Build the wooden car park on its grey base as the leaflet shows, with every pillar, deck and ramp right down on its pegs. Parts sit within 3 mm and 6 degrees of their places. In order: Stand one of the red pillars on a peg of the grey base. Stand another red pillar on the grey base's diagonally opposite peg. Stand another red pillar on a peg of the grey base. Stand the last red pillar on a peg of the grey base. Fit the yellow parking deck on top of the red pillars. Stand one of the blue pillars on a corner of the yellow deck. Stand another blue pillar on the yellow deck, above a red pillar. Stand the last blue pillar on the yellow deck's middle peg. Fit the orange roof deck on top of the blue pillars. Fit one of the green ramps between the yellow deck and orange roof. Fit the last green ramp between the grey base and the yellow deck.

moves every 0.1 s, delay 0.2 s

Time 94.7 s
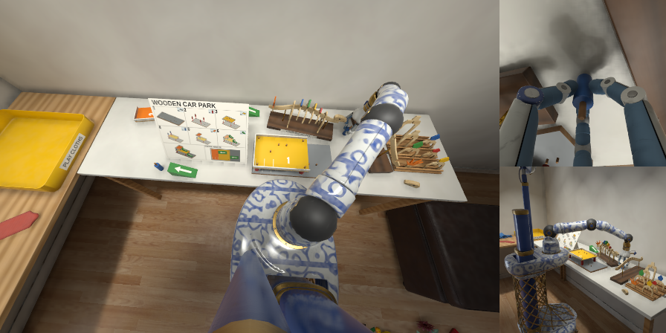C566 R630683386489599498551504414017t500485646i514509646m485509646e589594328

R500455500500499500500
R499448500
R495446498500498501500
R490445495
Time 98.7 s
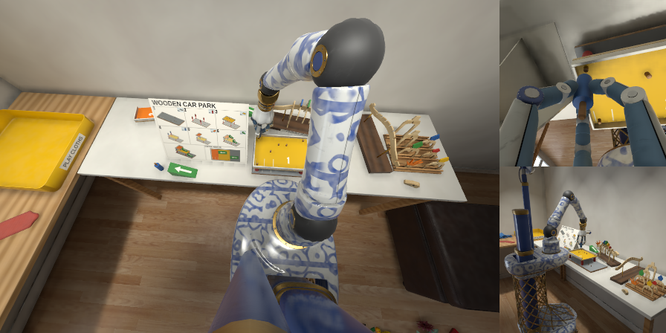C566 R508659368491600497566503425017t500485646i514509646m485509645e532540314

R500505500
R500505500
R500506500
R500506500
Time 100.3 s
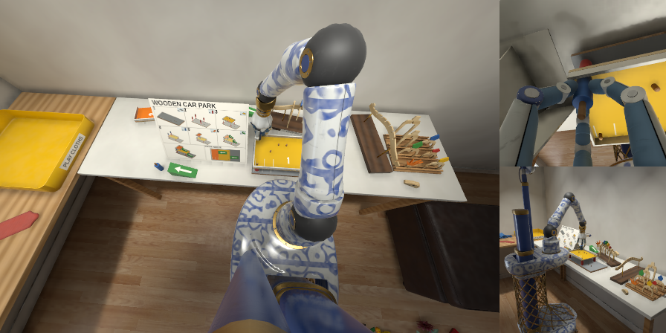C566 R508666369494600499565503424017t500485646i515508646m485509645e529543318

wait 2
Rt500523486i469482476m529483478
Rt500510495i486492492m513492493
Rt500499500i500500501m500500501
Rt500499500i501500500m499501500
Rt500499500i501501500m499501500
Rt500499499i501501499m499501499
Rt500495499i503502499m497502499
Rt500490500i507504499m492504500
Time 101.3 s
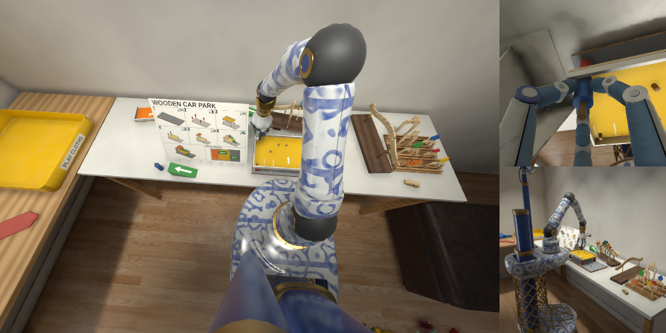C566 R508666368494600499565503424022t500482646i517510647m483510646e529543318

Rt500492501i506504500m493503501
Rm497502501
Ri501501501m499500501
hold
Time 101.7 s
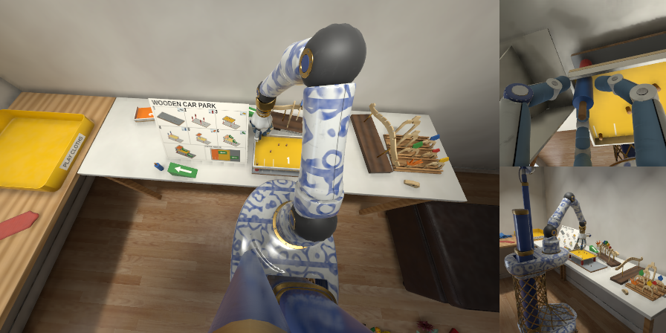C566 R508666368494600499565503424037t500474646i523513646m477513646e529544318

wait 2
R500490500t500496500i504502500m497502500
R500480500500499500500
R502469503500498500500
R503465510500495500500
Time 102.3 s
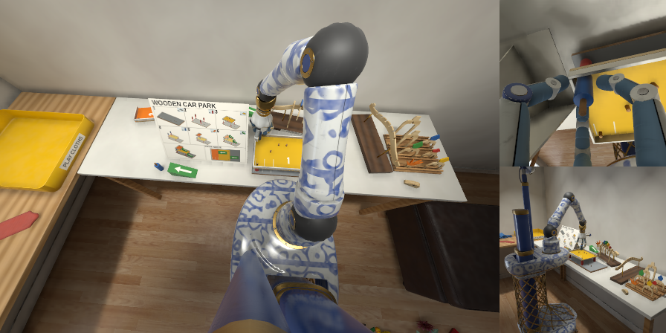C566 R508664368494600499565503424041t500471646i525514647m475514647e529543317

R503468521500489499500
R501477530501483499500
R497487533501481499500
R493494531501480499500
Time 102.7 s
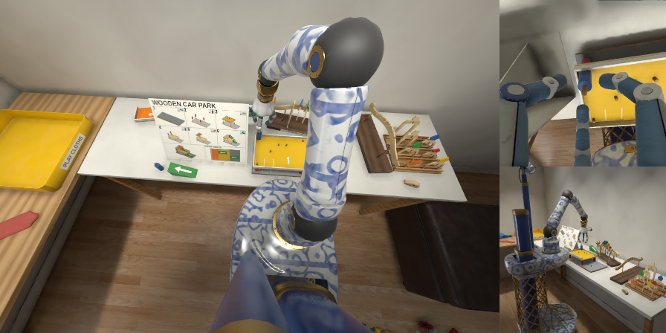C566 R509651374495600499574503432046t500469646i527516647m473515647e530539313

R488499528501480499500
R485502527502480499500
R484504525502480499500
R483505524502481499500
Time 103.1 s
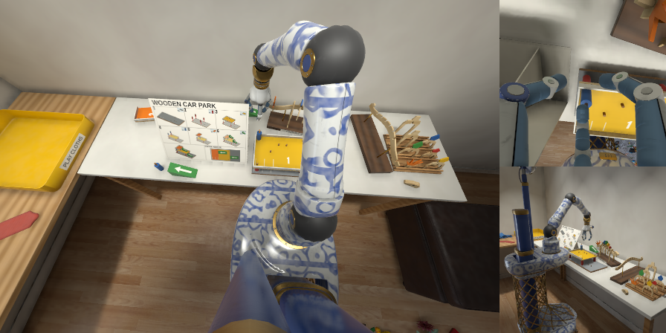C566 R506648387497600498590502456046t500469646i527516647m473515647e530545320

R483507523501481499500
R484509523501483499500
R485511521501485499500
R486512518501487500500
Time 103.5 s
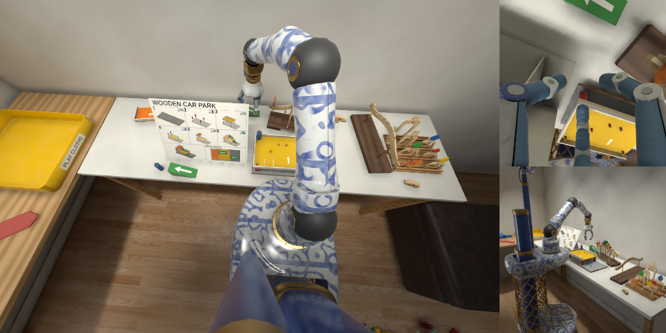C566 R499651397499600499599501483046t500469646i527516647m473515647e527554328

R491514513501490500500
R495514509501494500500e500514509
R498509504501497500500
R499502501
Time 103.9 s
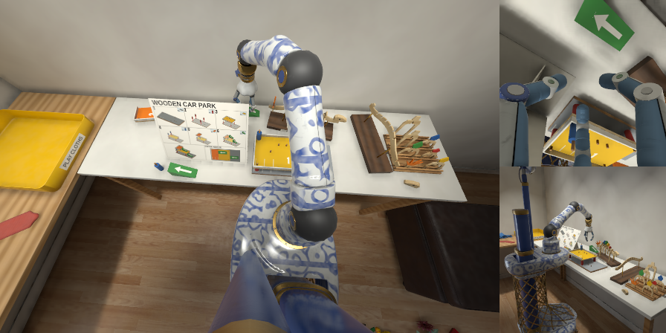C566 R494656404500600499600500500046t500469646i527516647m473515647e523563334

hold
hold
hold
B500503500
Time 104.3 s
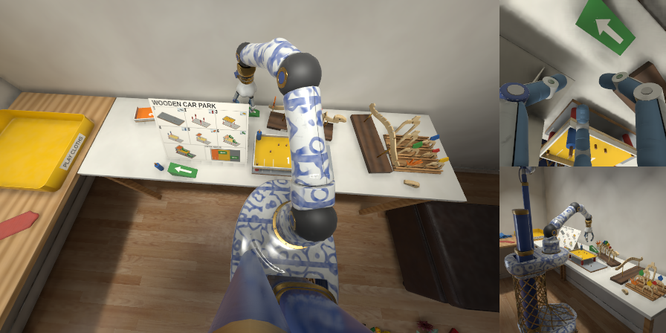C566 R494658405500600500600500501046t500469646i527516647m473515647e524565336

B500509500
B500516500
B500522500
B500528500
B500534500
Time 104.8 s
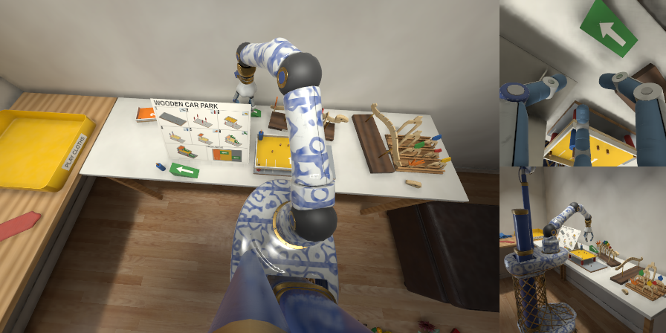C566 R494658405500600500600500501046t500469646i527516647m473515647e524565336

B500539500
B500543499
B500547499
B500550500
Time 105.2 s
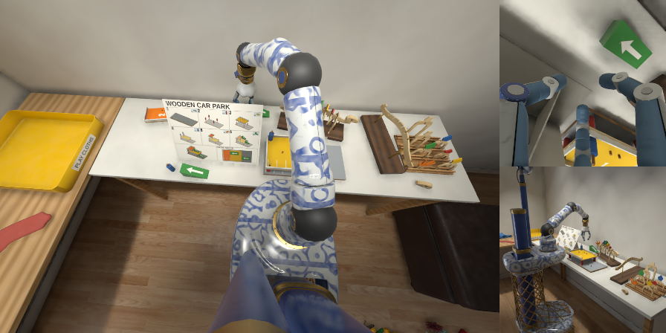C566 R494658405500600500600500501046t500469646i527516647m473515647e524565336

B500553500
B500555500
B500556500
B500556500
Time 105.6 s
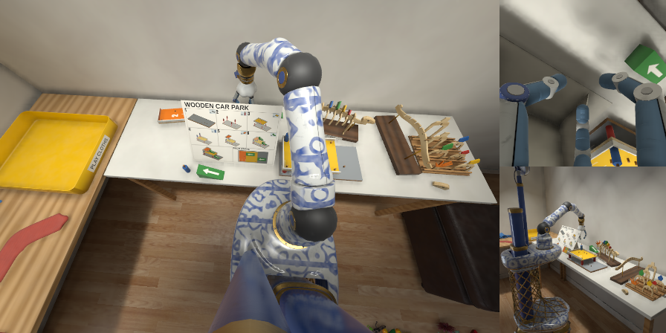C566 R494658405500600500600500501046t500469646i527516647m473515647e524565336

B500556500
B500554500
B500552500
B500549499
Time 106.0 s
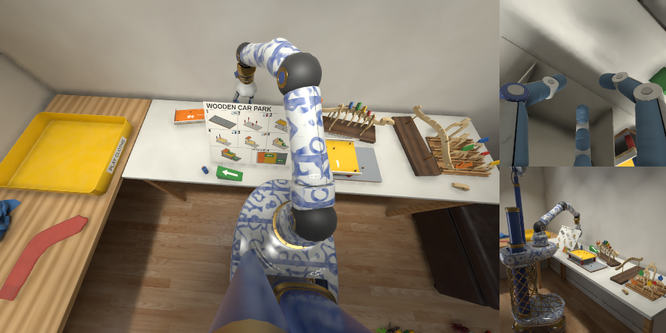C566 R494658405500600500600500501046t500469646i527516647m473515647e524565336

B500546499
B500541500
B500536500
B500531500
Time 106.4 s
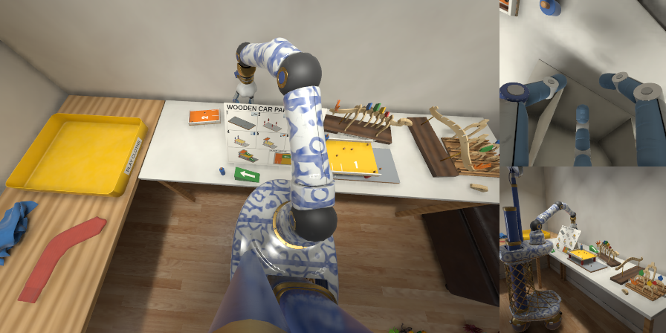C566 R494658405500600500600500501046t500469646i527516647m473515647e524565335

B500525500
B500519500
B500512500
B500506500
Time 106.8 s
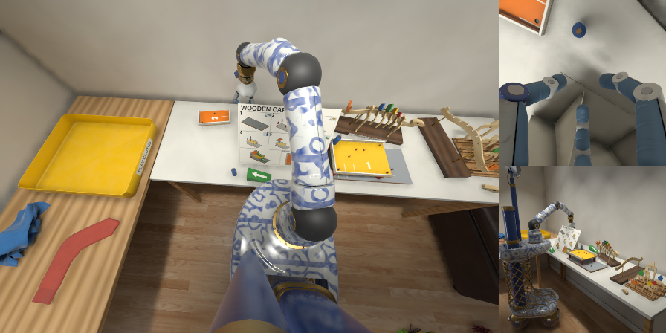C566 R494658405500600500600500501046t500469646i527516647m473515647e524565336

hold
hold
R498500505
R495502511
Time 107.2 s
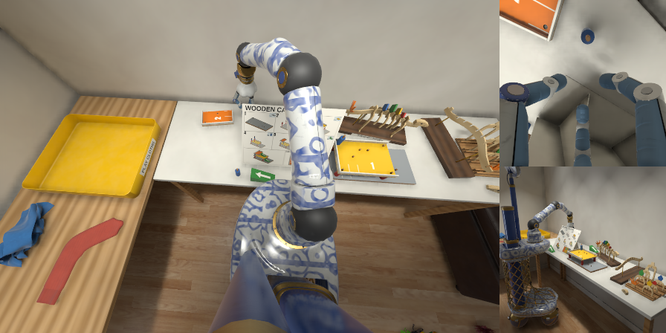C566 R494658405500600500600500501046t500469646i527516647m473515647e524565336

R492508517
R491513520
R491516519
R492516516
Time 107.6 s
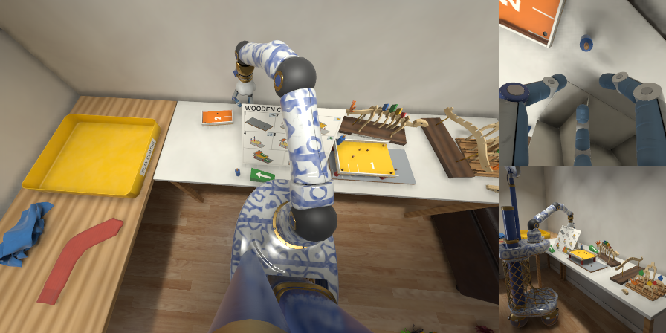C566 R492659409500600500600500501046t500469646i527516647m473515647e522570338

R494513512
R497511507
R499506503
hold
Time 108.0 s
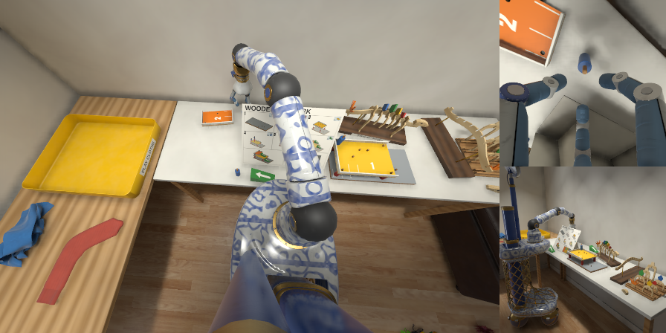C566 R489665416500600500600500501046t500469646i527516647m473515647e518582342

hold
R500500500
R500501500
R500505501
R500511501
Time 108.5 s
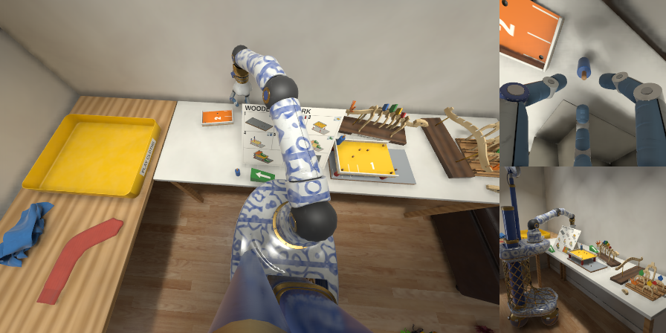C566 R489667416500600500600500501046t500469646i527516647m473515647e517584343

R500518502
R500522502
R500523501
R500521500
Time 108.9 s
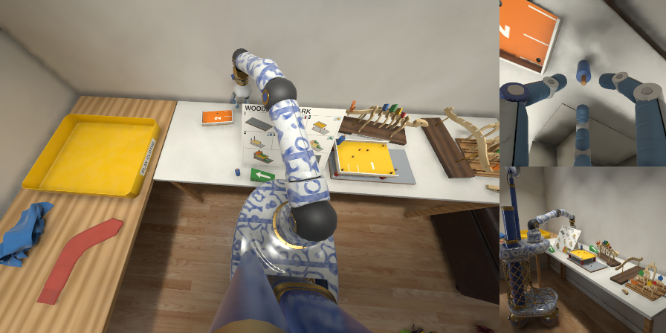C566 R489671417500600500600500501046t500469646i527516647m473515647e517587344

R500518500
R500515500
R500512500
R500508500
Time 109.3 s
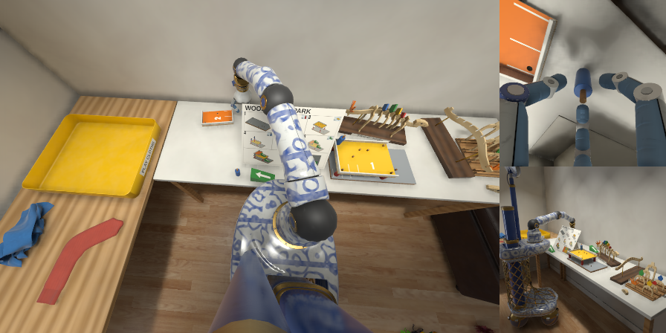C566 R489680417500600500600500501046t500469646i527516647m473515647e516593345

R500505500
hold
hold
hold
